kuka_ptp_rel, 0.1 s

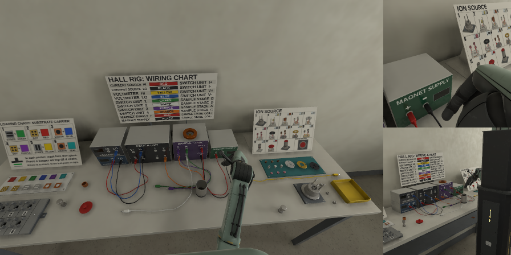R joints -67 11 109 5 -73 42, 261 582 131, -33 43 -84, 80 60 -1, 10, tips 19 36 149, 21 77 150, 8 52 89, -13 49 79. Torso joints 703. Base. Head 86 42. Camera 36 84 840, 5 74 -67, 100 -7 0

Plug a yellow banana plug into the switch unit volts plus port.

PTP_REL {A1 2.90, A2 0.93, A3 -1.60, A4 4.94, A5 -0.98, A6 -6.40}
GRIP(9.4)
